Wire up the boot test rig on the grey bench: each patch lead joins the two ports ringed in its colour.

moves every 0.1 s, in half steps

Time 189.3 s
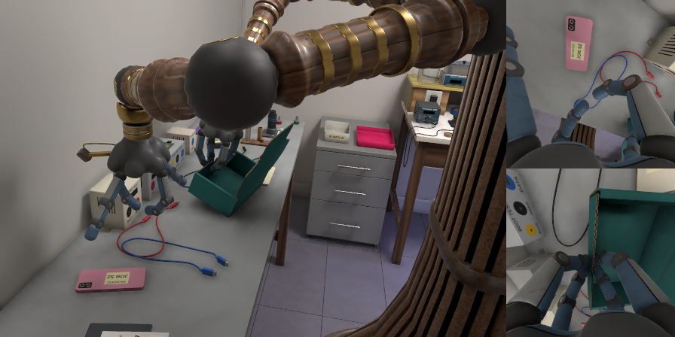C525 R476642562479597509536516408005t500488677i514500677m501513676r487500677e532513631 L443629466500600500413500549017t500519663i646500657m500482663r356500660e494532379

R529500445499492498500
R525500446499492498500t500507496i488499493r511500494
R525504446498492496500
R523506447500492494500
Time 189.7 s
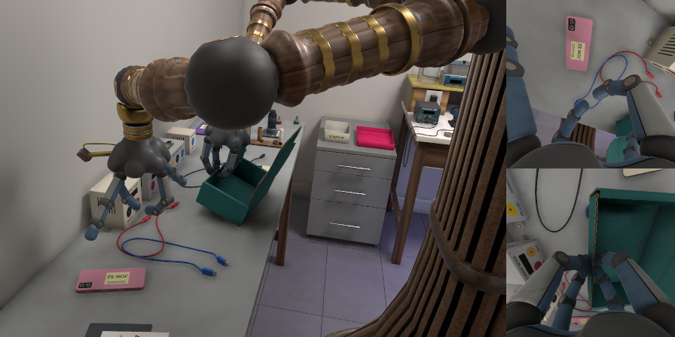C525 R481643550481598507542514410005t500488677i514500677m501513676r487500677e528514626 L443629466500600500413500549017t500519663i646500657m500482663r356500660e494532379

R523508447499490492500
R521510446496490491500
R519512447496490491500
R518512449498490490500e474514463
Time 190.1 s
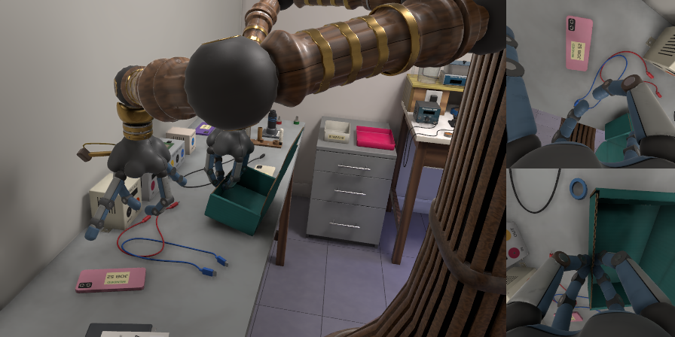C525 R485646538487599504550510414005t500488677i514500677m501513676r487500677e522518619 L443629466500600500413500549017t500519663i646500657m500482663r356500660e494532379

R516512454497492488500e473510461
R511516463496494486500
R504520474496496484500
R499518483495498483500
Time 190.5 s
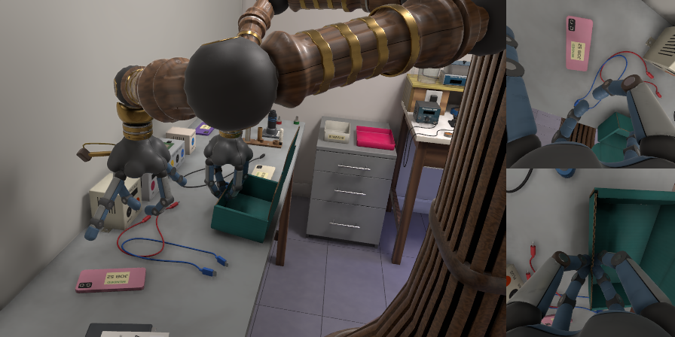C525 R487650531498600501554502416005t500488677i514500677m501513676r487500677e518521612 L443629466500600500413500549017t500519663i646500657m500482663r356500660e494532379

R499520487495498483500
R499520487496498484500
R500516489496500486500
R501510493498500490500
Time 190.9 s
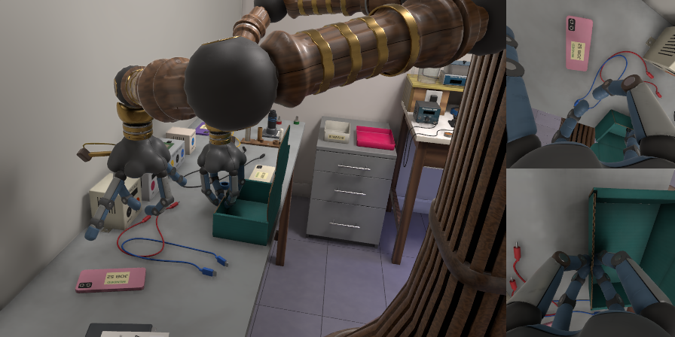C525 R487654528510599498554493416005t500488677i514500677m501513676r488500677e516526609 L443629466500600500413500549017t500519663i646500657m500482663r356500660e494532379

R503506497
R502502499
Rm497492495r509500495
hold
Rt500506497i490500495m498494497r507500497
Rt500502499i497500498m499498499r503500499
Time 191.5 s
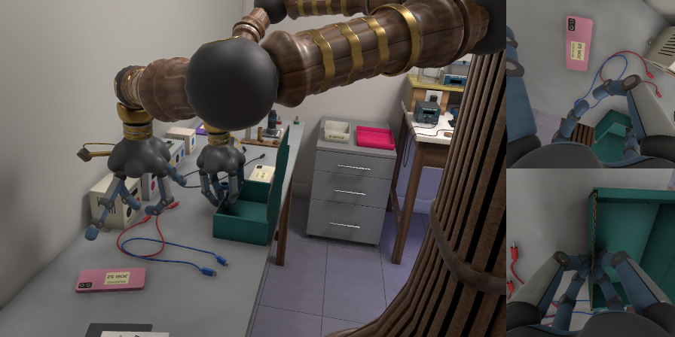C525 R486654528511599497554492416006t500488677i515500677m501513676r487500678e516527609 L443629466500600500413500549017t500519663i646500657m500482663r356500660e494532379

Rt500499500i501500500m500501500r499500500
Rt500499500i501500500m500501500r499500500
Rt500498500i502500500m500502500r498500500
Rt500497500i502500500m499503500r497500500
Rt500492500i506500500m499507501r492500500
Rt500485501i513500501m498515502r484501501
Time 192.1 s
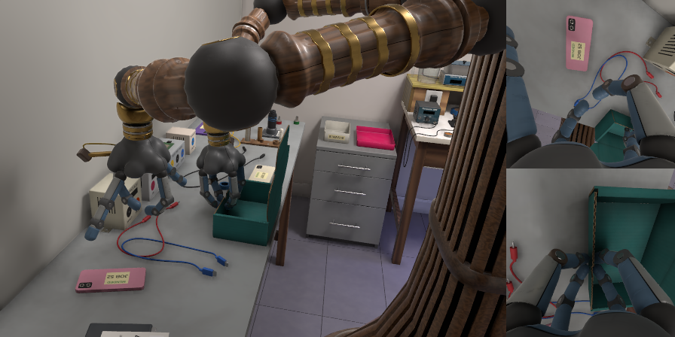C525 R486655527511599498554492416017t500481677i519500677m501518676r482499677e516528608 L443629466500600500413500549017t500519663i646500657m500482663r356500660e494532379

Rt500488501i511500501m499512502r487501501
Rt500493501r492500502
Rm500503501r497500501
Rm500501501
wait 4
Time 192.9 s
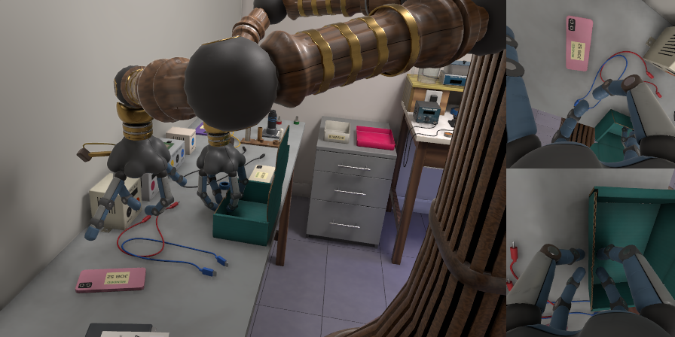C525 R486655527511599498554492416038t500471679i529500678m500529679r472500679e516528608 L443629466500600500413500549017t500519663i646500657m500482663r356500660e494532379

Re498500494
hold
hold
R503500503
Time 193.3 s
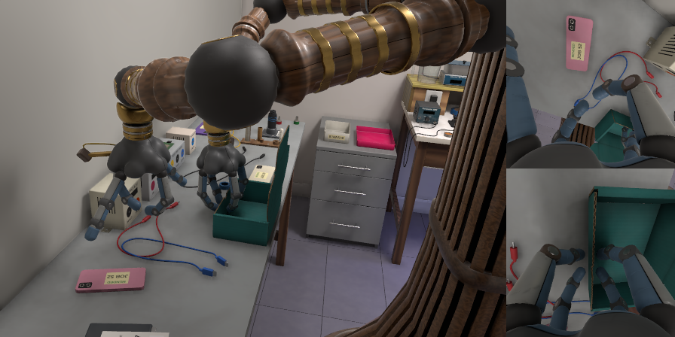C525 R487655527511599498554492416038t500471679i529500678m500529679r472500679e516527608 L443629466500600500413500549017t500519663i646500657m500482663r356500660e494532379

hold
R501496502
R503488501
R503474501
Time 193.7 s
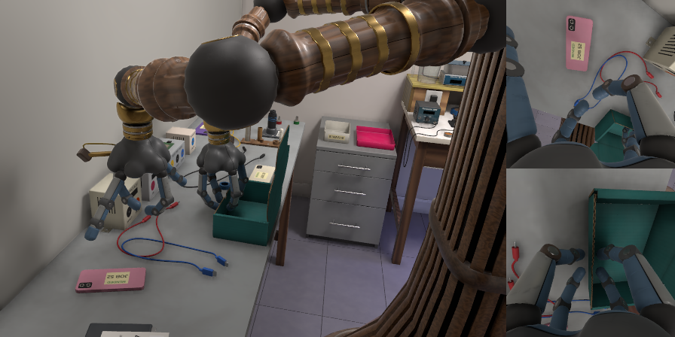C525 R487653528511599498554492416038t500471679i529500678m500529679r471500679e516526609 L443629466500600500413500549017t500519663i646500657m500482663r356500660e494532379

R503448501e497466503
R501428502
R501422513
R502426532
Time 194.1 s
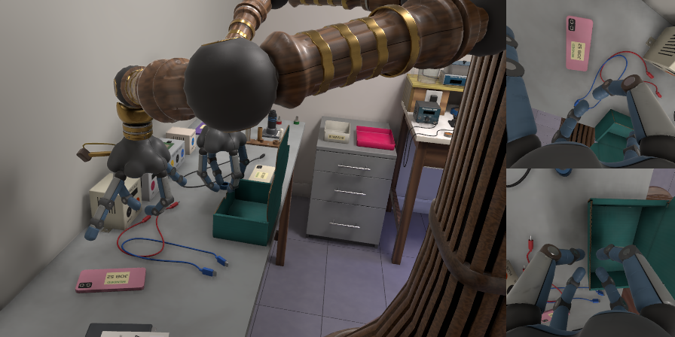C525 R486638530510599498554493416037t500471679i529500679m500529679r471500679e517517612 L443629466500600500413500549017t500519663i646500657m500482663r356500660e494532379

R502444558e526460541
R501460580e536464550 Le497500508
R501468591e545468557
R501472586e546478553
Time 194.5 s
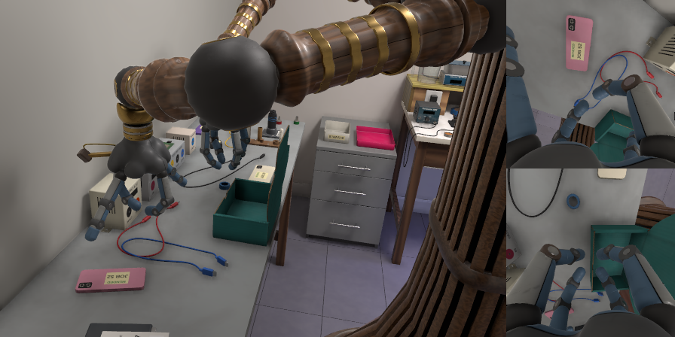C525 R486629547510599497554492416037t500471679i529500678m500529679r471500679e526508624 L443629466500600500413500549017t500519663i646500657m500482663r356500660e494532379

R500474567e536484539
R501484545e523492523
R501490523e507494506
R502496510
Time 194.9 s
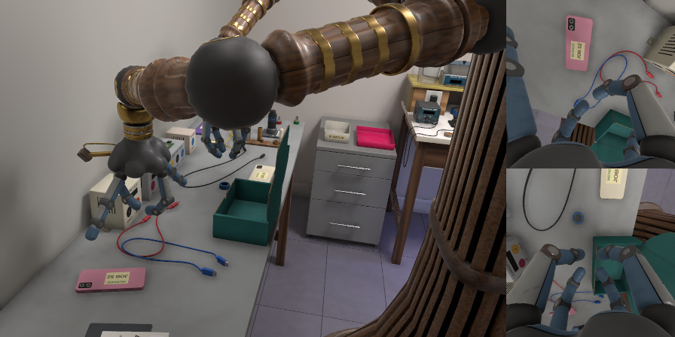C525 R486626556510599497554492416037t500471679i529500679m500528679r471500679e532504630 L443629466500600500413500549017t500519663i646500657m500482663r356500660e494532379

hold
hold
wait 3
R504498498
R503498497
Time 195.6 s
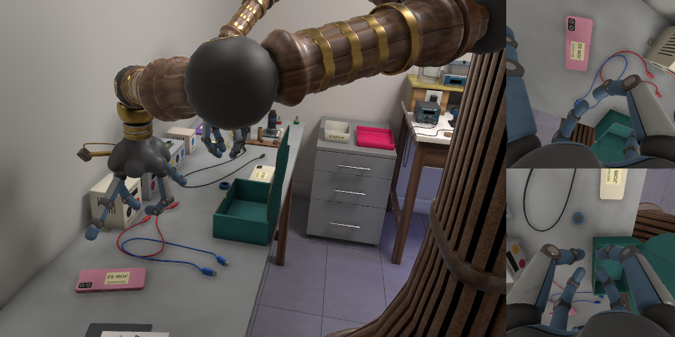C525 R486626556511599498554492416037t500471679i529500679m500528679r471500679e533503630 L443629466500600500413500549017t500519663i646500657m500482663r356500660e494532379

hold
hold
hold
R514504522504500500500t500504500i496500500m500496500r504500500
R528510547507500501500t500503499i496500498m500495498r504500498
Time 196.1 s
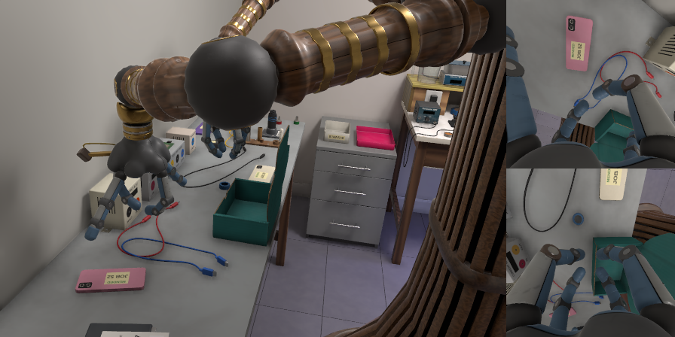C525 R487627557511599499554493416036t500472679i528500679m500528679r472500679e533503631 L443629466500600500413500549017t500519663i646500657m500482663r356500660e494532379

R541516574510500502500t500501500i499500500m500498500r501500500e531490528
R550520594514502503500t500501500i499500500m500498500r501500500e537484532
R556520603514502503500t500504498i494500498m500494497r506500498e546484537
R557522602514500503500t500499500i501500500m500501500r499500500e544488532
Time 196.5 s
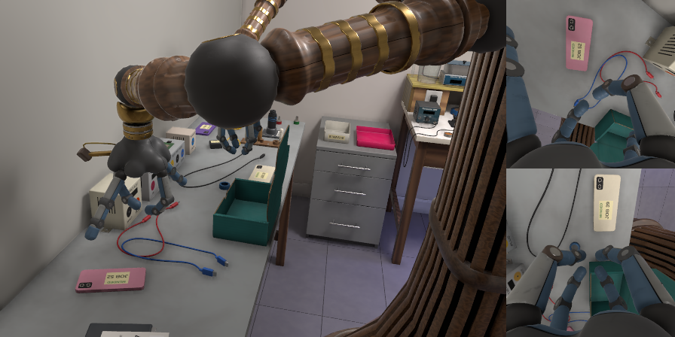C525 R497631577509599508553502415029t500475678i525500678m500524678r475500678e543500639 L443629466500600500413500549017t500519663i646500657m500482663r356500660e494532379

R557524602516500502500t500502499i496500498m500495498r504500498e543490530
R556522603516502502500t500499502i502500502m500502502r498500502e549498534
R555522601515502500500t500501500i499500500m500499500r501500500e564524545
R555524596515502500500t500504498i493500497m500494497r507500497e569536545
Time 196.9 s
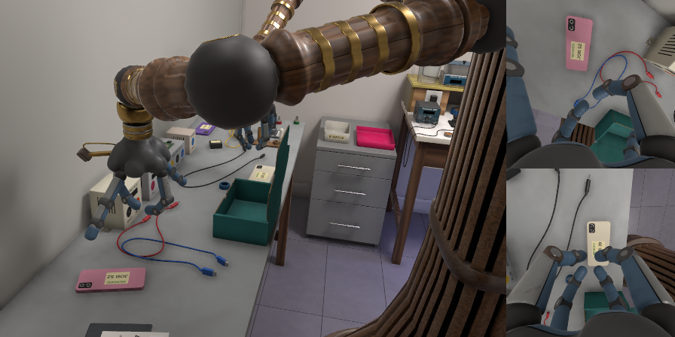C525 R509636600508598519553512416027t500476678i524500678m500522678r476500678e556500648 L443629466500600500413500549017t500519663i646500657m500482663r356500660e494532379

R550532590512500502500t500501500i499500500m499500500r501500500e571546542
R542540580510500502500t500503499i496500499m500496499r504500499e567554535
R534550570t500505498i494500497m500493497r506500497e568568533
R528552558t500498501i503500502m500504502r496500502e559566523
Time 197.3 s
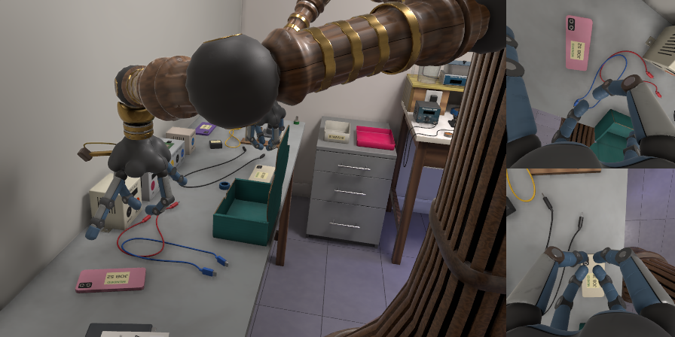C525 R519645618507597525552518417019t500480677i519500676m500518676r481500676e573511656 L443629466500600500413500549017t500519663i646500657m500482663r356500660e494532379

R522542543e547556515
R516528528i507500504e541548511
R508514514t500498501e524532505
R504504505e504514500
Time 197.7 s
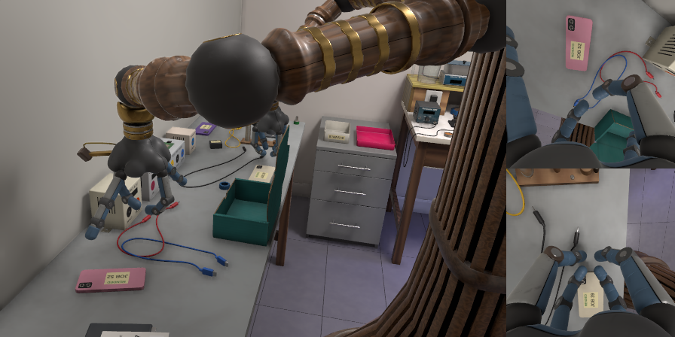C525 R522653626507597525552518417028t500476678i524500679m500523678r476500679e583520659 L443629466500600500413500549017t500519663i646500657m500482663r356500660e494532379

R502500499
hold
hold
hold
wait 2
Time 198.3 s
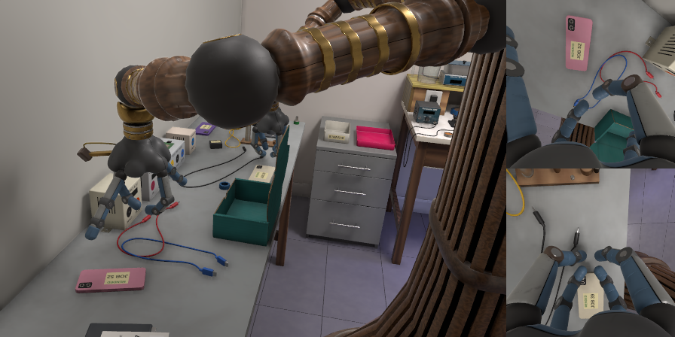C525 R522653626507597525552518417028t500476679i524500679m500524679r476500679e583521659 L443629466500600500413500549017t500519663i646500657m500482663r356500660e494532379

R501496497
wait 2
R501498497
hold
R501500497
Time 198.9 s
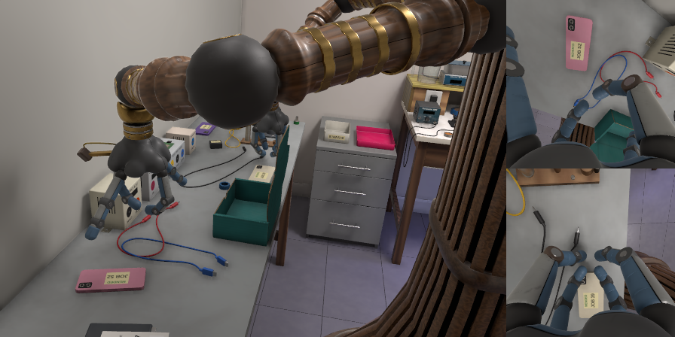C525 R522653626507597525552518417028t500476679i524500679m500524679r476500679e583521659 L443629466500600500413500549017t500519663i646500657m500482663r356500660e494532379

R501512497
R500526496
R498538496
R498542494
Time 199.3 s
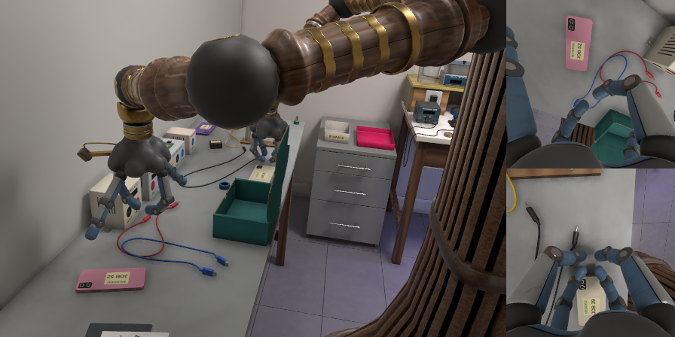C525 R522659625507597525552518417028t500476679i524500679m500524679r476500679e581525658 L443629466500600500413500549017t500519663i646500657m500482663r356500660e494532379

R498530484
R496512476
R496504469
R495504463m498504502
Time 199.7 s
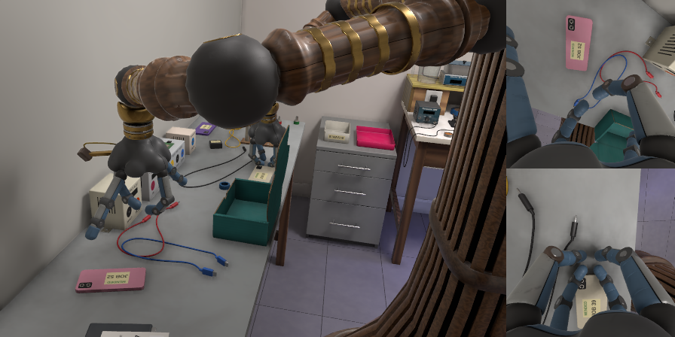C525 R521662621507597525552518417025t500476679i524500679m501520677r479498677e579529657 L443629466500600500413500549017t500519663i646500657m500482663r356500660e494532379

R495502461m498506503r495503503
R492502460r494503503
R493502462m497507504r493503504
R495502463m497508504r492503504
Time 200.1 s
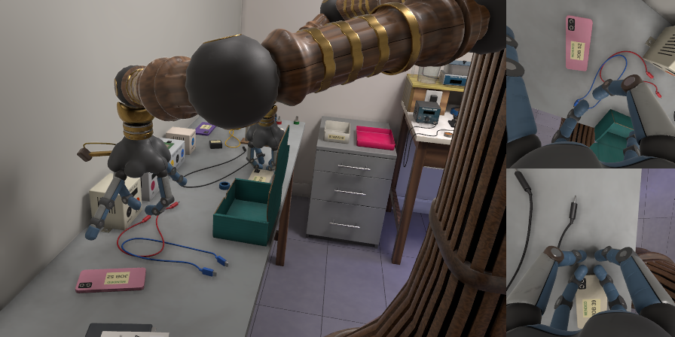C525 R519662613507597525552518417025t500476679i524500679m501521677r479499677e574532655 L443629466500600500413500549017t500519663i646500657m500482663r356500660e494532379

R496504469m497509504r492504504
R498504475m496509504r491504504
Rm496510504
Rm496510504r490504504
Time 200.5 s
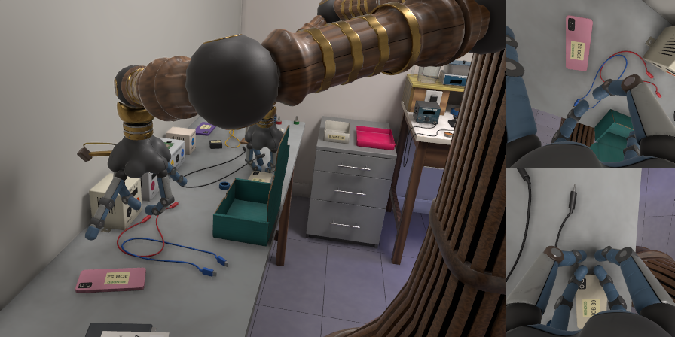C525 R518662610506596525552519417026t500476679i524500679m501521678r479499678e572534654 L443629466500600500413500549017t500519663i646500657m500482663r356500660e494532379

Rm496511504
Rm496511505r489504505
R502502495m496512505r489504505 L503500503
R504492500r488504505 L504506520
R504474505m497512504 L506512541
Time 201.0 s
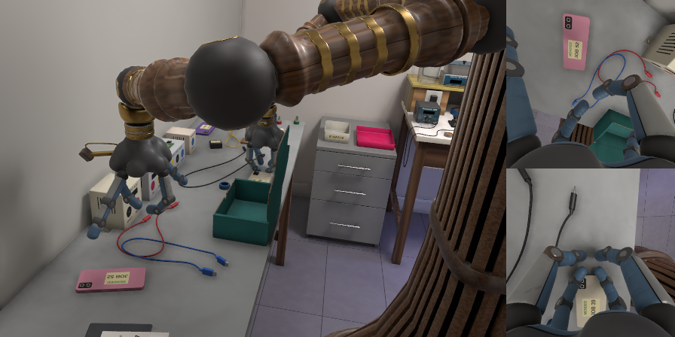C525 R518660610507597525552518417034t500476679i524500679m498529681r471503681e572533654 L443630469501600500413500549017t500519663i646500657m500482663r356500660e493533380

R502442506 L509522570
R499414503497504499500m502497499r503498499 L510528591e470526580
R484422492484520498500m503492497r507497497 L511530599e470522588
R465444484470538500500m502491497r508497497 L514532600e475526591
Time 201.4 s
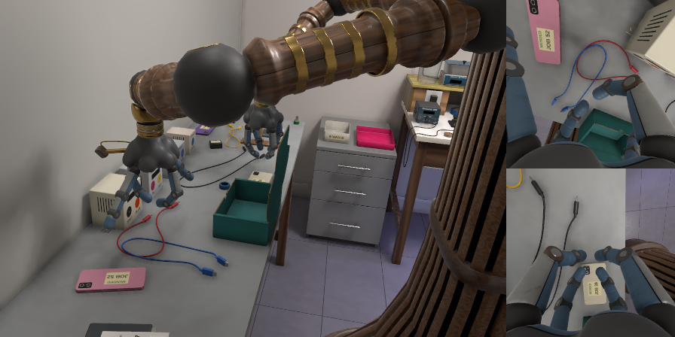C525 R515645609509598517543511411033t500476679i524500679m499528680r472501681e576523657 L445636489501600500413501549017t500519663i646500657m500482663r356500660e487537396

R450462479459552500500m501494498 L514534600e478526594
R442472476452558500500 L512532601
R440476475448560500500e542560502 L512532601
R442476474449562502500e540564498 L513532599
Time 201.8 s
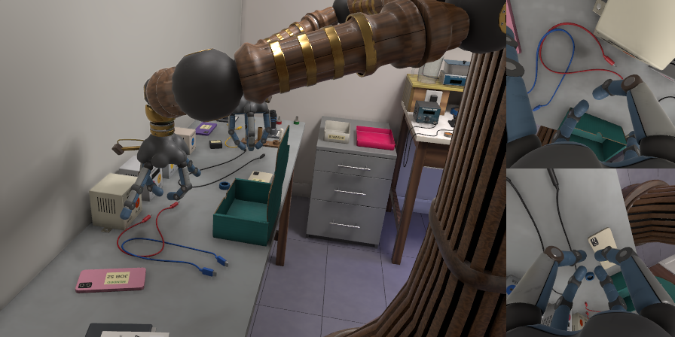C525 R502639603508597477501477403029t500476679i524500679m500524679r475500679e585531658 L448644512501600499413501549017t500519663i646500657m500482663r356500660e484543417

R444476474451562501500 L513532599
R444476474451562501500 L513530599
R443478472449562502500 L513532599e510524606
R445478471449562502500 L511530595e513518605
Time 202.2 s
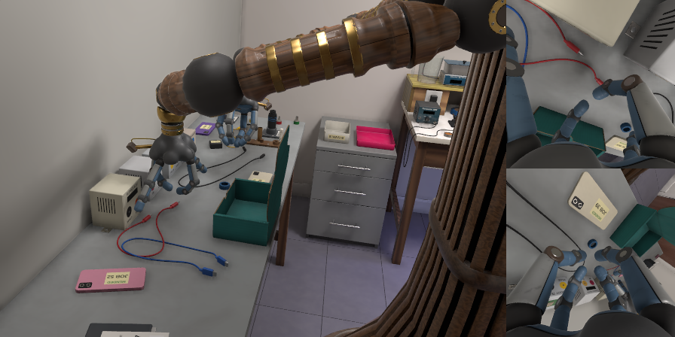C525 R489634596489582444460444427029t500476679i524500679m500524679r475500679e595547656 L450652535501600499413501549017t500519663i646500657m500482663r356500660e485548439

R446478470451562501500e548586474 L510524576e515514587
R446480470451562501500e547588467 L508516551
R446478468449562502500e550590460 L503506523
R448480468451560501500e548588454
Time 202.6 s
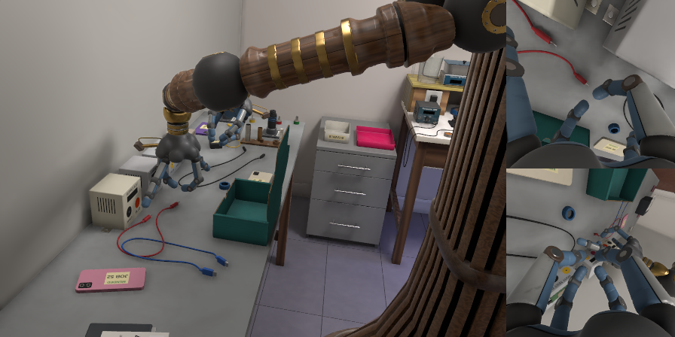C525 R476628590459557429437426477029t500476679i524500679m500524679r475500679e606565650 L451655545501600499413501549017t500519663i646500657m500482663r356500660e487550453

R459484474461548501500
R473488481475534502500
R486492488486520502500
hold
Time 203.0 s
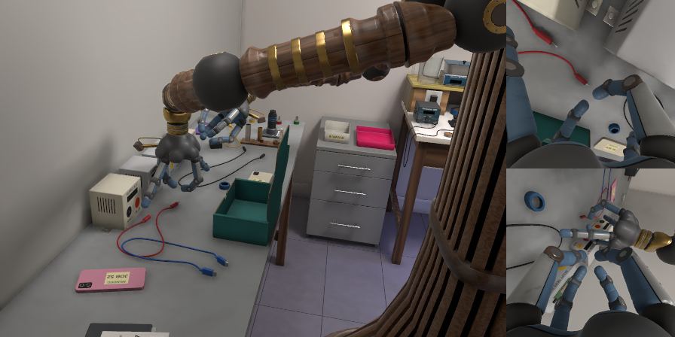C525 R470626587443545431435424503029t500476679i524500679m500524679r475500679e612575644 L451655545500600500413500549017t500519663i646500657m500482663r356500660e487550452

R500498496498502501500
hold
R501498497
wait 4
L501496497
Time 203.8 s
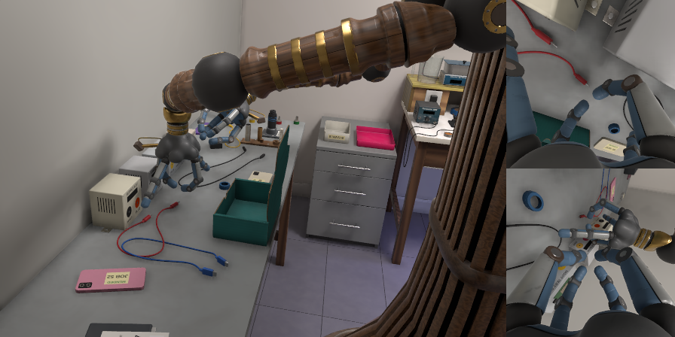C525 R469626587443545431435424504029t500476679i524500679m500524679r475500679e613576643 L451655545500600500413500549017t500519663i646500657m500482663r356500660e487550452

hold
hold
hold
L501518493500498500500
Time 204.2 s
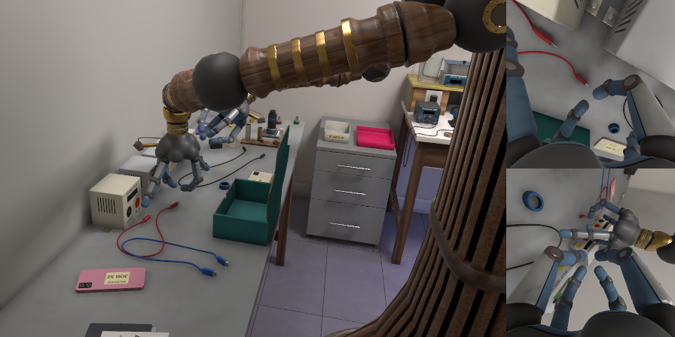C525 R469626587443545431435424504029t500476679i524500679m500524679r475500679e613576643 L451655545500600500413500549017t500519663i646500657m500482663r356500660e487550452

L501538491
L503548492500498500500
L504546494
L503534497501498502500
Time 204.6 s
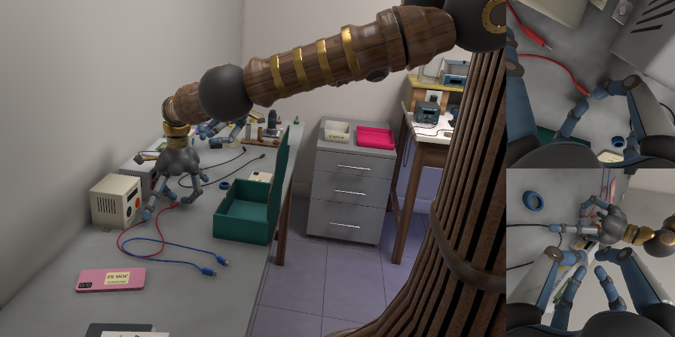C525 R469626587443545431435424504029t500476679i524500679m500524679r475500679e613576643 L451666543501600499412501548017t500519663i646500657m500482663r356500660e489556454

L501518497
L501506497
hold
Lr496500496
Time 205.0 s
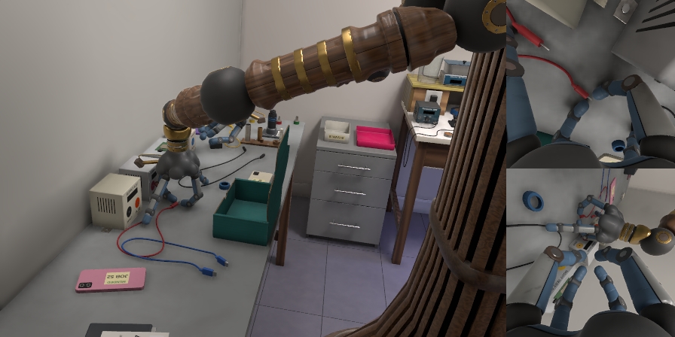C525 R470626587443545431435424504029t500476679i524500679m500524679r475500679e613576643 L451667543500600500412500547017t500518662i646500657m500482662r356500660e490557454

Lr495500495
Lt500498501m500502501r497500497
Lt500496501m500504501r498500498
Lt500496500
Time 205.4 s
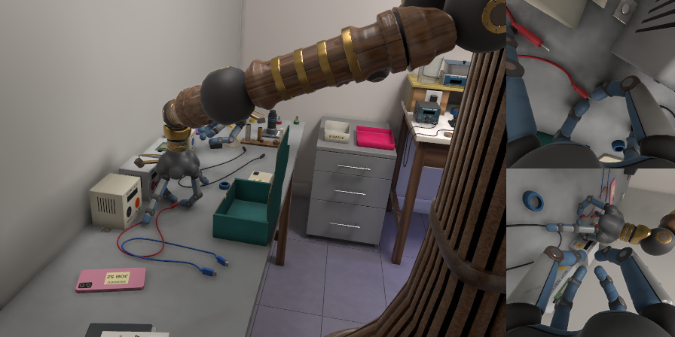C525 R469626587443545431435424504029t500476679i524500679m500524679r475500679e612576643 L451667543500600500412500547011t500515663i646500657m500484663r356500660e490557454

Lt500495500m500505500
Lt500495500m500505500
Lm500505500
Lt500496500m500504500
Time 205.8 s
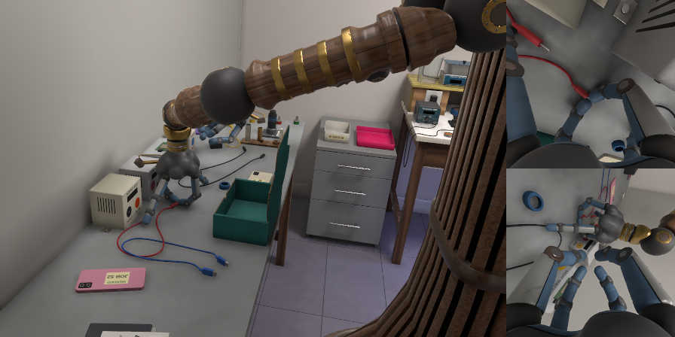C525 R469626587443545431435424504029t500476679i524500679m500524679r475500679e612576643 L451667543500600500412500547000t500510662i646500657m500490662r356500660e490557454

Lt500496500m500504500
Lt500497498i499500501m500505497r498500498
Lt500497498i496500503r500500499
Li495500504m500506496r501500500
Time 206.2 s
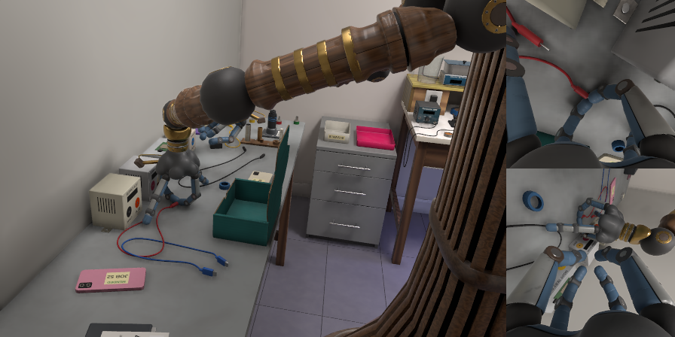C525 R469626587443545431435424504029t500476679i524500679m500524679r475500679e612576643 L451667544500600500412500547000t500508662i644500659m500491662r357500660e490557454

Li495500504m500505497r501500501
hold
Li497500502
hold
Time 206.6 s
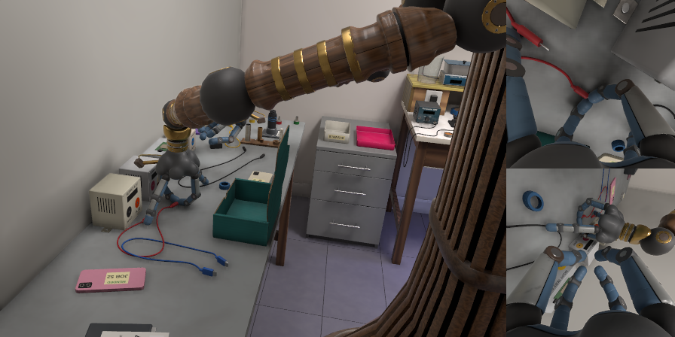C525 R469626587443545431435424504029t500476679i524500679m500524679r475500679e612576643 L451667544500600500412500547000t500508662i640500662m500492662r357500660e490557454

hold
hold
L503494497
L503486497
L501468497
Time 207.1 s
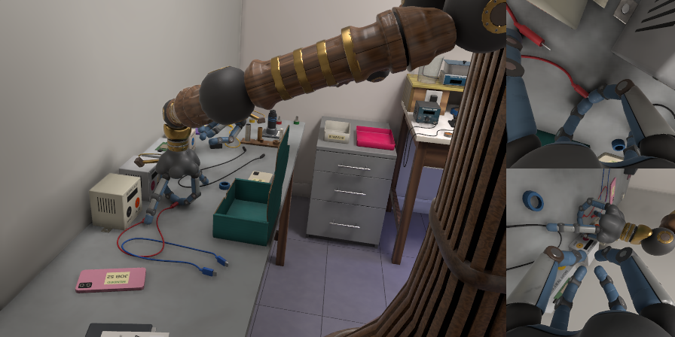C525 R469626587443545431435424504029t500476679i524500679m500524679r475500679e612576643 L451666543500600500412500547000t500508663i639500663m500492662r357500661e490557454

L501454497e488474496
L501456497
L504466498
L502480499t500497498i499500502m500505496r501500501
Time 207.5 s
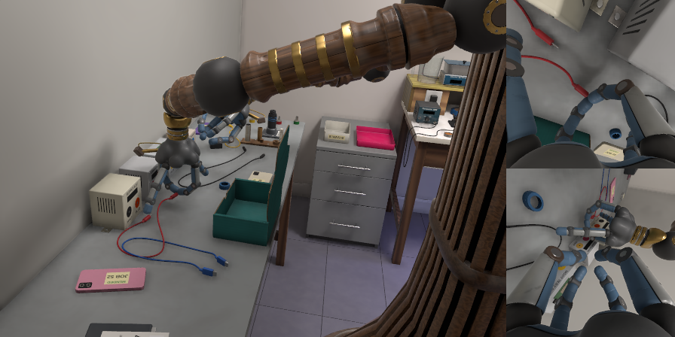C525 R469626587443545431435424504029t500476679i524500679m500524679r475500679e613576643 L451657543499600500412500547000t500508662i639500663m500492662r358500661e487552451

Lt500496497i498500502m500506495
hold
Lt500495496m500508494r502500501
L503494497i498500502
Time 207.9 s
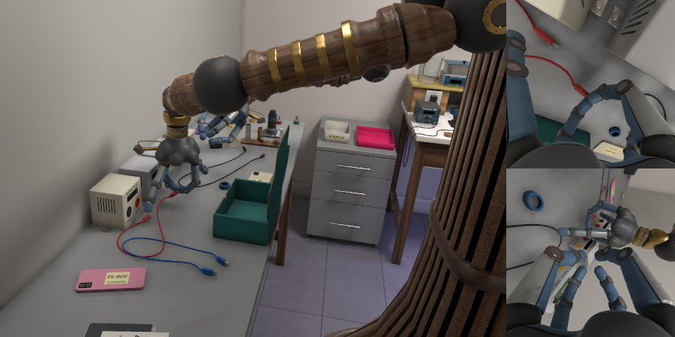C525 R469626587443545431435424504029t500476679i524500679m500524679r475500679e613576643 L451657543500600500412500547000t500508662i637500665m500492662r359500662e487552451

L510476494504496494500i497500502m500509493r502500501
L518452490508490488500t500494495m500510492r505500504
L528426484513484484500i499500500m500511492r506500505e487484449
L537404480515480479500t500493495i498500501m500512491r506500504e488480434
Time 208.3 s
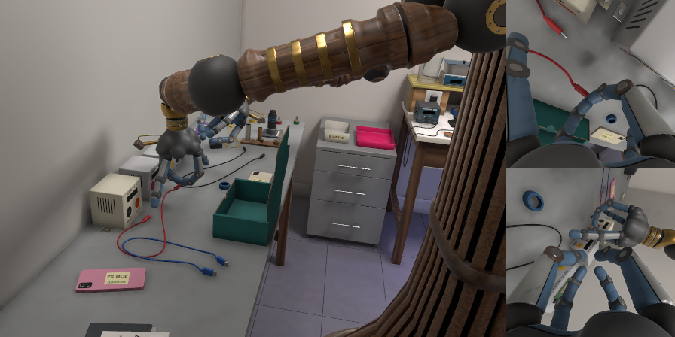C525 R469626587443545431435424504029t500476679i524500679m500524679r475500679e613576643 L455647542507600506409504541000t500508662i634500667m500492662r364500666e485549443

L539394479517478473500e491484432
L540394481517478473500t500492493i497500502m500513489e497492434
L540394481517478473500t500491493r502500501e499494435
R502498495 L542398481519478473500t500491492i497500502m500514487r502500502e504500436
